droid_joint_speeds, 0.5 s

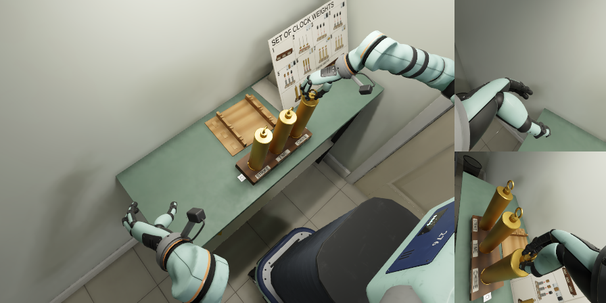R joints 43 58 -28 115 91 -87 38, 480 -196 243, -1 0 -100, 78 63 -1, 10, tips 12 28 104, 21 49 105, 5 52 105. L joints 9 59 9 135 59 -93 134, 468 350 322, 63 -44 -64, -58 -82 0, 66, tips 13 0 105, 20 -79 106, 5 -79 105. Torso joints 282. Base. Camera 265 337 866, 34 -31 -89, -65 -76 2

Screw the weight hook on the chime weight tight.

[0.40, -0.11, -0.54, 0.22, -0.24, -1.20, 2.70, 1.00, 0.000, -0.006, 0.004, 0.000, 0.000, 0.000, 0.000, 0.003, 0.001, 0.00, 0.00, 0.00, 0.00, -0.01, 0.00, 0.00, 0.18, 0.000, 0.000, 0.000, 0.000, 0.000, 0.000, 0.000, 0.000, 0.000, 0.002, 0.000, 0.000, 0.000]
